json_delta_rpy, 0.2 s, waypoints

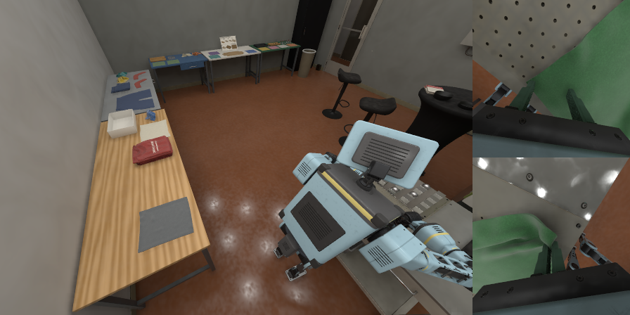R 423 -201 34, -1 0 -100, -78 -62 1, 5. L 420 44 -1, 0 0 -100, 58 -82 0, 62. Base. Camera -663 -175 1187, 28 63 -72, 91 -41 0

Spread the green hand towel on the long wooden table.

{"right": {"position": {"x": 0.0, "y": -0.1, "z": -0.1}, "grip": 0.00}, "left": {"position": {"x": 0.1, "y": -0.1, "z": -2.3}}, "base": {"forward": -0.2, "left": 0.2, "turn_left": 0.0}}
